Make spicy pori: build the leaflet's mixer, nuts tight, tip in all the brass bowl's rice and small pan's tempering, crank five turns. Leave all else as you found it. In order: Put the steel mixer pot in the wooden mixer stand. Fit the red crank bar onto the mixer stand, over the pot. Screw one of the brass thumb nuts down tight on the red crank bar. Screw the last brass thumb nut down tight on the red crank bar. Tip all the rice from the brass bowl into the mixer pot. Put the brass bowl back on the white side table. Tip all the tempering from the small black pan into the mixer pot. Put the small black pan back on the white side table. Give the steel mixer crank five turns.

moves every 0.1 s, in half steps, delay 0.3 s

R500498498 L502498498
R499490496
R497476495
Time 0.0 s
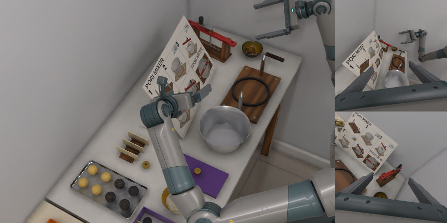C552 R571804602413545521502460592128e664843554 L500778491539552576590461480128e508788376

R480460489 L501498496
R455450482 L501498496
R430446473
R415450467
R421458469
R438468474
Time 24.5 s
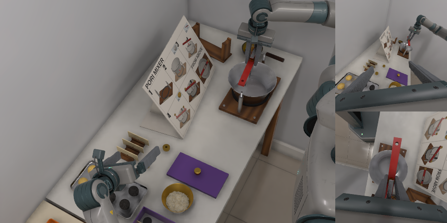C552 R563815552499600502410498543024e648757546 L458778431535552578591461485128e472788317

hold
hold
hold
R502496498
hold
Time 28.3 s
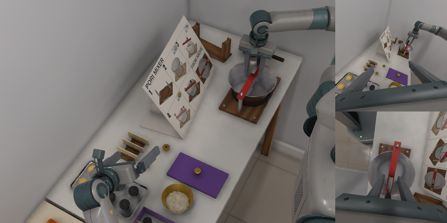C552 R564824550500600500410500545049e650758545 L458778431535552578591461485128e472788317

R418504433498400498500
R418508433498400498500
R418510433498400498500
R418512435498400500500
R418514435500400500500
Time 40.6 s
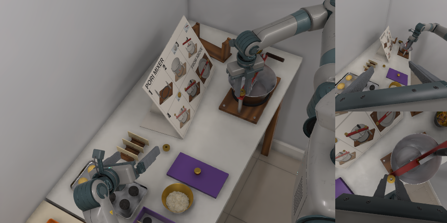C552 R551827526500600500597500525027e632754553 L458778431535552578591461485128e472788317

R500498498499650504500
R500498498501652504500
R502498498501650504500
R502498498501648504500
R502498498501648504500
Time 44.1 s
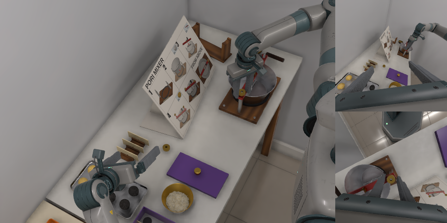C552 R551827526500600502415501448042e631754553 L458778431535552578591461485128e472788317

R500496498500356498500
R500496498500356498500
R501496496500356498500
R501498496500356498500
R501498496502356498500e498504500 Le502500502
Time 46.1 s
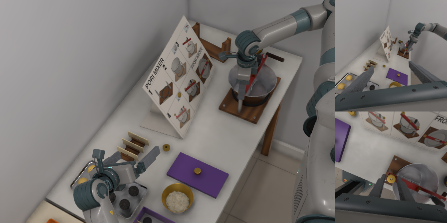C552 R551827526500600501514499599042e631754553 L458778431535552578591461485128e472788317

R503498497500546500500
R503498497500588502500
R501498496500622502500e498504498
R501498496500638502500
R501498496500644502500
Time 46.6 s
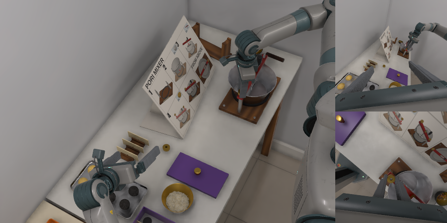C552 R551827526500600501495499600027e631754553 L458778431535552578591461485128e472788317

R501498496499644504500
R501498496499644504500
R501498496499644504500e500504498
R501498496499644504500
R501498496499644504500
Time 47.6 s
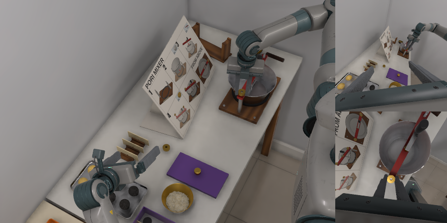C552 R551827526499600501596501471027e632754553 L458778431535552578591461485128e472788317

R503498497501642504500
R503498497501644504500
R503498497502644502500
R503498497500644502500
R503498497500644502500
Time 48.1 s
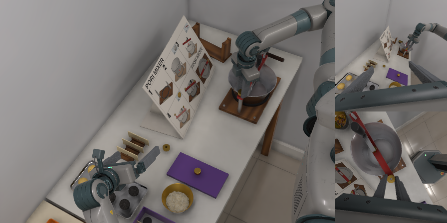C552 R551827526499600502527502404027e631754553 L458778431535552578591461485128e472788317

R503498497500644502500e494504501
R503498497500644502500 Le498494500
R503498497500644502500
R503498497500644502500e496500499
R503498497501644504500
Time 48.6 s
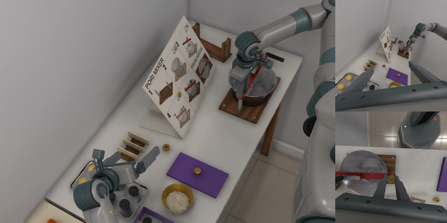C552 R551827526500600503433502425027e630754553 L458778431535552578591461485128e472788317

R503498497502642502500
R503498497502642502500
R503498497500636502500
R503498497500600502500
hold
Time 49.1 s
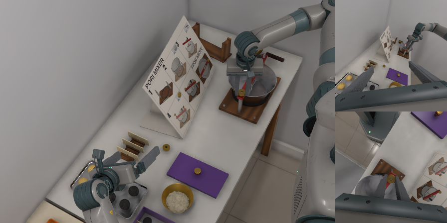C552 R551827526501600502401501516027e630754553 L458778431535552578591461485128e472788316

R503498497500522502500
hold
hold
hold
R503498497500500500515
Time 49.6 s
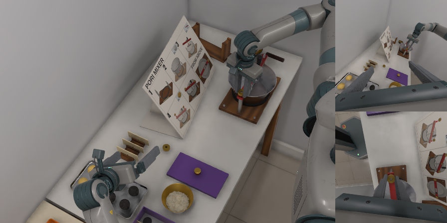C552 R551827526501600501430500571027e630754553 L458778431535552578591461485128e472788316

R503498497500494500500
R500498498502458500500e496506499
R500498498500414500500
R500498498500378500500
R502498498500364498500
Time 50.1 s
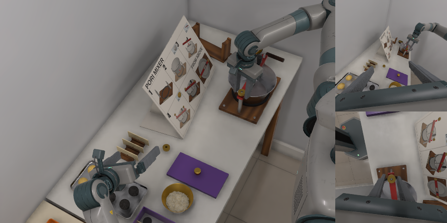C552 R551827526501600501429501571042e630754553 L458778431535552578591461485128e472788317

R502498498500358498500
R500496498500358498500
R500496498500356498500
R500498498500356498500e496504501 Le502500502
R500498498500356498500
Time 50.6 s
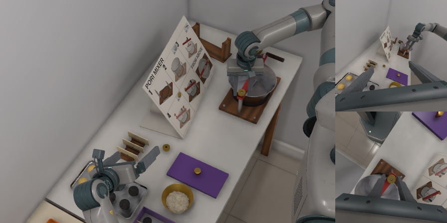C552 R551827526501600502400501494042e631754553 L458778431535552578591461485128e472788317

R500498498500356498500
R502498498500356498500
R500498498500356498500
R500498498500356498500
R501498496500356498500
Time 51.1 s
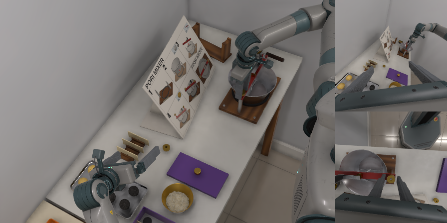C552 R551827526500600502451502413042e631754553 L458778431535552578591461485128e472788317

R501496496500356498500e500504498
R503498497500356498500
R502498498500356500500
R502498498500356498500
R500498498500358498500
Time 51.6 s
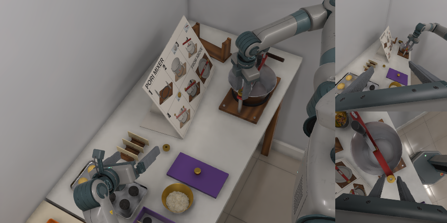C552 R551827526499600502548502412042e631754553 L458778431535552578591461485128e472788317

R501496496500358498500
R501498496500356498500e496502499
R501498496500356500500
R502498498500356500500
R502498498500356498500
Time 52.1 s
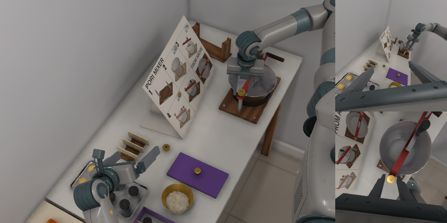C552 R551827526499600501600501493042e632754553 L458778431535552578591461485128e472788317

R502498498500356498500
R500498498500356498500
R500496498500358498500
R503496497500364498500e493504503 Le502500502
R502496498500400500500
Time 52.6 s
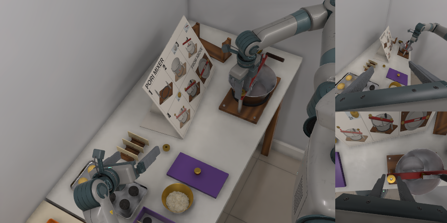C552 R551827526500600500559500581042e631754553 L458778431535552578591461485128e472788317

R500498498500442500460
R502500498500476500460
R501498496500502500462
R503498497500544500500
R501498496500588502500
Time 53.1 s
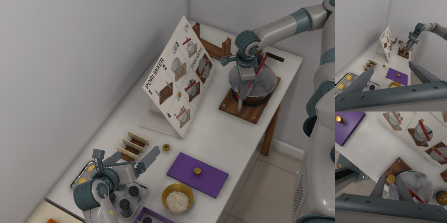C552 R551827526500600501491500600028e631754553 L458778431535552578591461485128e472788317

R501498496500622502500
R501498496500638502500
R501498496500642502500
R501498496499644504500e500502498
R501498496501644504500
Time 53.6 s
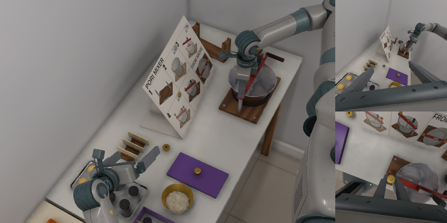C552 R551827526500600500535500594027e631754553 L458778431535552578591461485128e472788317

R501498496501644504500
R501498496499642504500
R501498496499642504500e498504500
R501498496499644504500
R501498496499644504500
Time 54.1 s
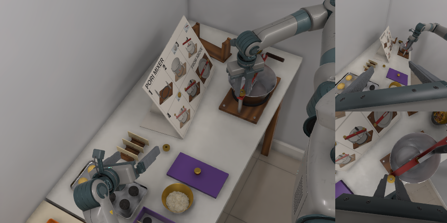C552 R551827526499600501598500520027e632754553 L458778431535552578591461485128e472788317

R501498496499644504500
R501498496501644504500
R501498496502644502500
R502498498502644502500
R503498497502644502500e494504501 Le501500504
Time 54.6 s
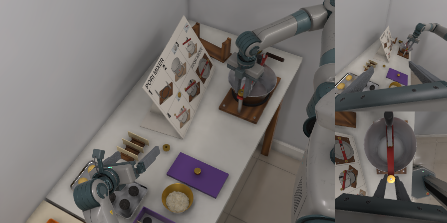C552 R551827526499600502570502428027e631754553 L458778431535552578591461485128e472788317

R503498497501642504500
R503498497501644504500
R503498497502646502500
R503498497500644502500
R503498497500644502500
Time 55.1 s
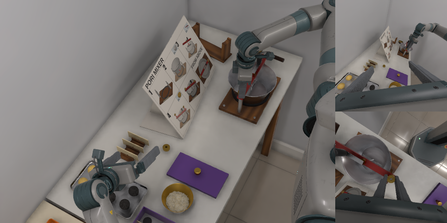C552 R551827526500600502478502403027e631754553 L458778431535552578591461485128e472788317

R503498497500644502500
R503498497500644502500
R503498497500644502500e496506501 Le499498504
R503498497500644502500
R503498497501644504500
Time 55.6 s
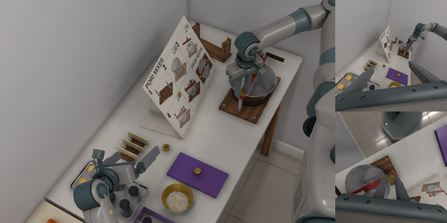C552 R551827526501600502406502467027e630754553 L458778431535552578591461485128e472788317

R503498497501636504500
R503498497502598502500
R503498497500556502500
hold
hold
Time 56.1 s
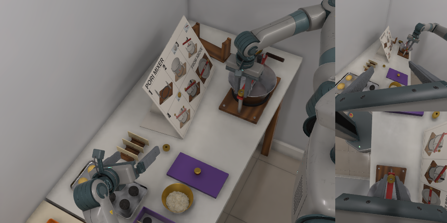C552 R551827526501600501420500560027e630755553 L458778431535552578591461485128e472788317

hold
hold
R503498497500500500515
R503498497500494500500
R503498497500458500500
R500498498500416500500
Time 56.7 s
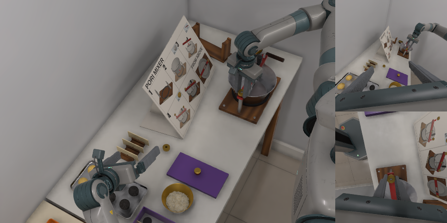C552 R551827526501600501431500572027e631754553 L458778431535552578591461485128e472788317

R500498498500382498500
R500498498500368498500
R500498498500362498500e494502499
R500496498500362498500
R500496498500360498500
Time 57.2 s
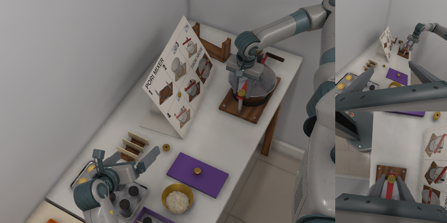C552 R551827526501600501410500544042e630754553 L458778431535552578591461485128e472788317

R502498498500360498500
R502498498500360498500
R502498498500362498500
R500498498500362498500e500504500
R500498498500362498500
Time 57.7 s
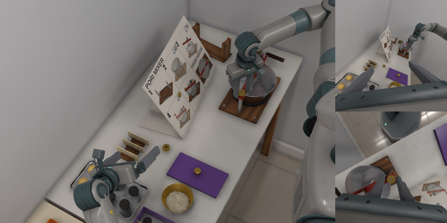C552 R551827526501600502413502451042e630754553 L458778431535552578591461485128e472788317

R500498498500360498500
R500496498500360498500
R501498496500360498500
R501498496500360498500
R503498497500362498500
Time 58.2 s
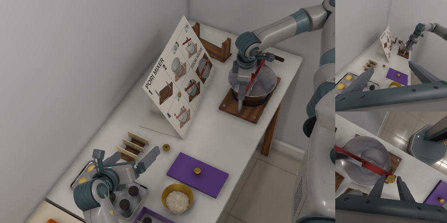C552 R551827526500600502492502400042e631755553 L458778431535552578591461485128e472788317

R500498498500362500500e500506500 Le502500502
R502498498500362500500
R500498498500360500500
R503498497500358498500
R501498496500360498500
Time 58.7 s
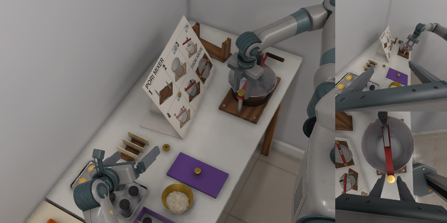C552 R551827526499600502578502437042e632754553 L458778431535552578591461485128e472788317

R501496496500360498500
R500496498500362498500
R502498498500360498500
R502498498500368500500e496504501 Le500498502
R502498498500402500500
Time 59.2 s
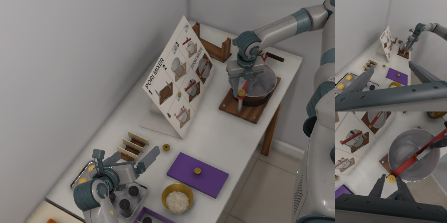C552 R551827526499600500596501529042e632754553 L458778431535552578591461485128e472788317

R500498498500444500460
R502498498500478500460
R501498496500502500471
R501498496500544500500
R501498496500586502500
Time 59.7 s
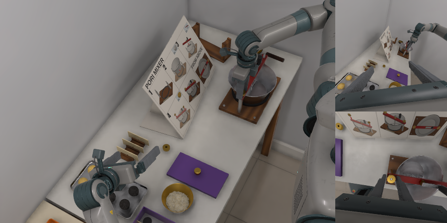C552 R551827526500600500546500589029e632754553 L458778431535552578591461485128e472788317

R501498496500618502500
R501498496502632502500
R501498496500636502500
R501498496500638502500e498504500
R501498496500640502500
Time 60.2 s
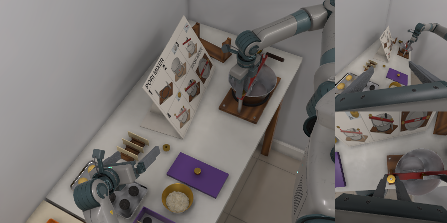C552 R551827526500600500573500568029e632754553 L458778431535552578591461485128e472788317

R500498498499640504500
R500498498501640504500
R500498498501638504500
R502498498502638502500
R502498498500638502500
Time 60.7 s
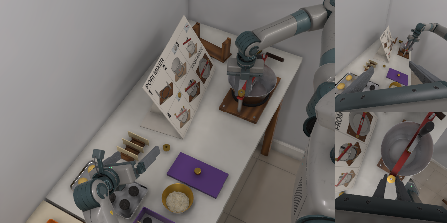C552 R551827526499600501598501479029e631754553 L458778431535552578591461485128e472788317

R502498498500640502500e496506501 Le501500504
R502496498501640504500
R503496497502640502500
R503496497502642502500
R503496497502640502500
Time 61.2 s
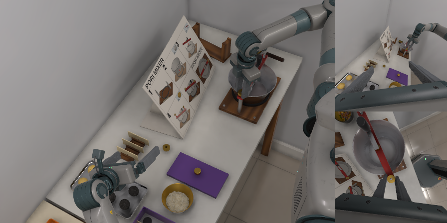C552 R551827526500600502539502408029e631754553 L458778431535552578591461485128e472788317

R503496497500640502500
R500496498500640502500
R500498498500640502500
R502498498502640502500e492502500
R502498498502640500500 Le498494498
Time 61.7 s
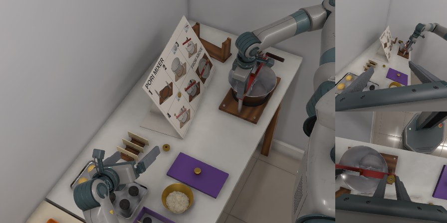C552 R551827526500600502445502417027e631754553 L458778431535552578591461485128e472788317

R503498497502640500500
R502498498500640500500e494500501
R503498497500640502500
R502498498500634502500
R503498497500598500500
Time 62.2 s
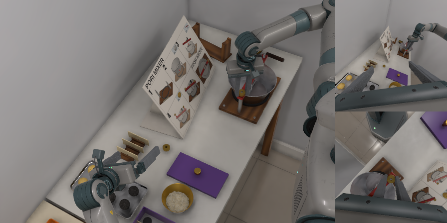C552 R551827526501600502400501498028e630754553 L458778431535552578591461486128e472788317

hold
hold
hold
hold
hold
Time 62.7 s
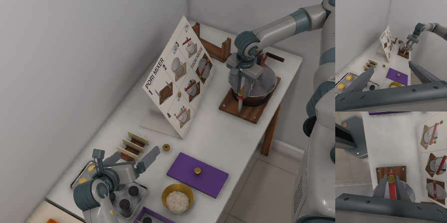C552 R551827526501600501428500569028e630754553 L458778431535552578591461486128e472788317

R503498497500500500517
hold
R502496498
hold
hold
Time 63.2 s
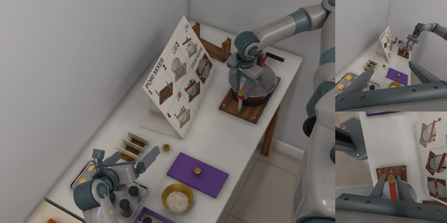C552 R551828526501600501430500571045e630754553 L458778431535552578591461485128e472788317

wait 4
R501480496
R499460496500494500500
R482446488500470500500
R464446478500440498507
R442460467500418498500
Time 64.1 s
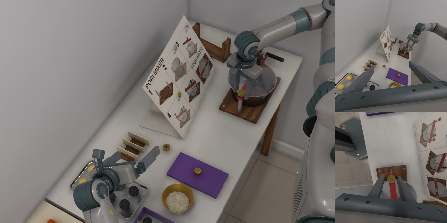C552 R551827526501600501430500571044e631754553 L458778431535552578591461485128e472788317

R427480460500406498500
R418496454500404498500e384470518 Le500498502
R416506453500402500500e381470511
R414510453500402500500e380468507
R416512453500402500500e383474501
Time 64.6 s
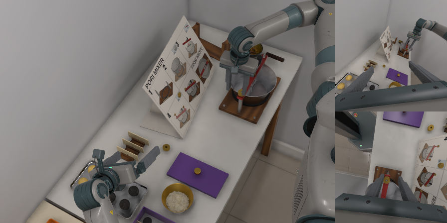C552 R543818522501600501408501539051e620751555 L458778431535552578591461486128e472788317

R414512453500402500500e378476494
R414514453500402500500
R414512453500402500500
R416514451500402500500
R414512451500400500500
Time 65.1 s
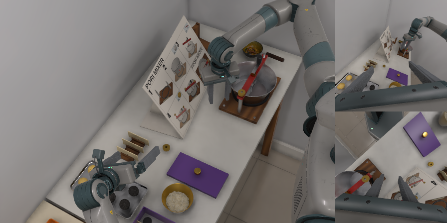C552 R525821513501600502404502471051e596746557 L458778431535552578591461486128e472787316

R414512453500400500500e389490472
R414512453500400500500e394490469
R414512453500402500500
R414514453500402500500
R414514453500402500500
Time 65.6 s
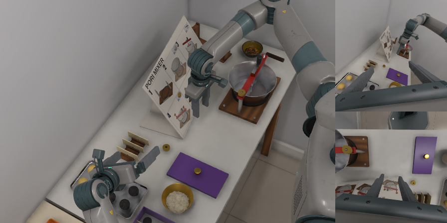C552 R508824503501600502445502417051e574743553 L458778431535552578591461486128e472787316

R414516453500402500500
R416518453500400500500e411506456
R422530454500400500500e416514455
R429542460500402500500e425516457
R445560470500404500500
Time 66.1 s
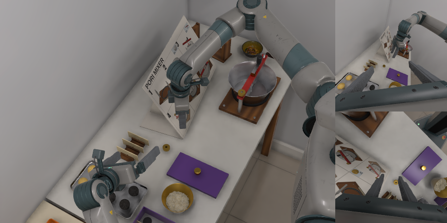C552 R490827494500600502511502401051e555743546 L458778431535552578591461485128e472787316

R461572479500408500500
R478568487500424500500
R491556494500444502500
R498534498500468502500
hold
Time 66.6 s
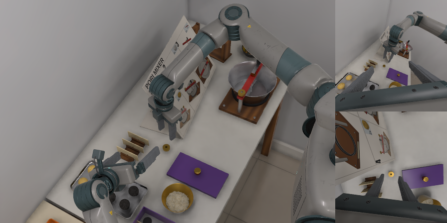C552 R476837487500600502571501430051e540747538 L457778431535552578591461485128e472788316

hold
hold
R502498498
hold
hold
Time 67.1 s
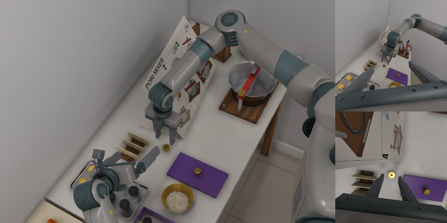C552 R475844486499600501587502450051e539751537 L458778431535552578591461485128e472788316

R501510494
R502524490498500498500
R502546490
R501558494e486532489
R501556496e486526489
R503548497
R500536498
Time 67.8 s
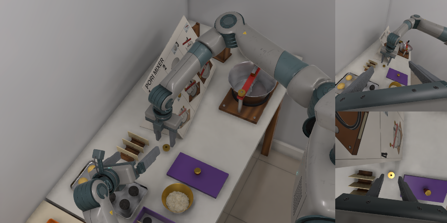C552 R475848485500600501586500450051e538753536 L458778431535552578591461485128e472788316

R502528498
hold
R502508498
hold
hold
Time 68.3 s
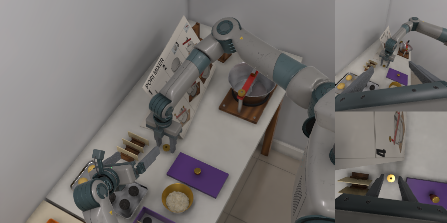C552 R475858485500600501586500450051e536758535 L458778431535552578591461485128e472788316

hold
R500496498500500500460
R502496498500500500460
R500496500500500500460
R502498500500500500490
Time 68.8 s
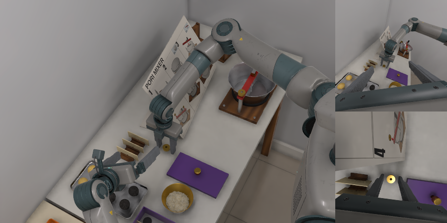C552 R475859485500600501587500450051e536759534 L458778431535552578591461485128e472788316

R502498500500500500490
R502498498500500500490
hold
hold
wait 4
R502478498
